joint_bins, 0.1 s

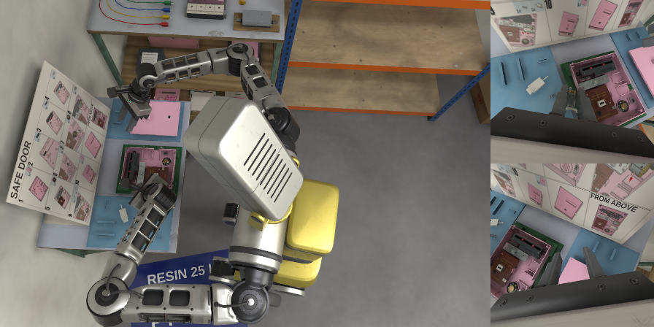R joints 61 58 -62 92 -93 59 -21, 547 -248 74, 40 43 -81, 74 -67 0, 41. L joints 97 15 -111 115 -133 67 93, 441 -33 67, 58 -21 -78, -35 -94 -1, 18. Torso joints 355. Base. Camera 79 231 1204, 4 -35 -94, -98 -20 3

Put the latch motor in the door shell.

128 128 128 128 128 128 128 95 128 126 128 122 132 116 112 0 128 128 128 128
